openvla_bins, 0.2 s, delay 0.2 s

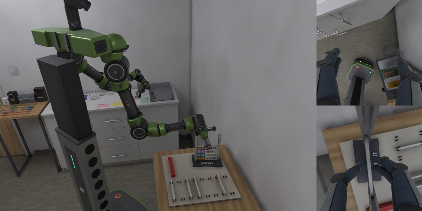R 322 261 1438, 38 86 34, -6 39 -92, 14, tips 0 -16 145, 12 16 147, -12 15 146. L -103 -77 2052, 11 85 51, 95 6 -30, 126, tips 0 75 145, 12 -74 147, -12 -74 147. Base. Camera 1870, -6 -88 -47

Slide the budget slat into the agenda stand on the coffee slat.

110 143 104 147 161 140 32 128 128 128 128 128 128 128 128 128 128 128 128 128 128 128 255 128 128 128 128 128 128 128 128 128 128 128 128
